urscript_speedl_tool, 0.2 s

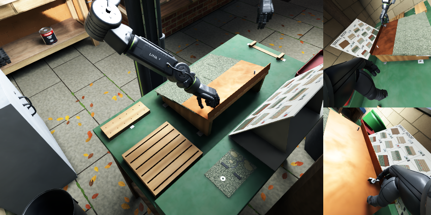R 138 660 557, 13 98 -15, 98 -14 -11, 28, tips 13 13 104, 14 71 105, 5 36 62, -8 34 56, -18 33 50. L 445 589 1019, 0 100 0, 8 0 100, 45, tips 12 -10 105, 20 -68 105, 5 -68 105, -8 -34 55, -17 -33 50. Base. Camera 1625, -6 76 65, 100 8 0

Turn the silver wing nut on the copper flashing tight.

speedl(in_tool([0.014, -0.058, 0.003, -0.01, 0.01, -0.03]), a=5) # right
rq_move(168) # right
set_thumb([0.000, 0.000, 0.000]) # right
set_index([-0.005, -0.002, 0.001]) # right
set_middle([0.000, 0.000, 0.000]) # right
set_ring([0.000, 0.000, 0.000]) # right
set_little([0.000, 0.000, 0.000]) # right
speedl(in_tool([0.001, -0.001, -0.001, 0.00, 0.00, 0.00]), a=5) # left
rq_move(113) # left
set_thumb([0.000, 0.000, 0.000]) # left
set_index([0.000, 0.000, 0.000]) # left
set_middle([0.000, 0.000, 0.000]) # left
set_ring([0.000, 0.000, 0.000]) # left
set_little([0.000, 0.000, 0.000]) # left
set_base([0.000, 0.000, 0.00])
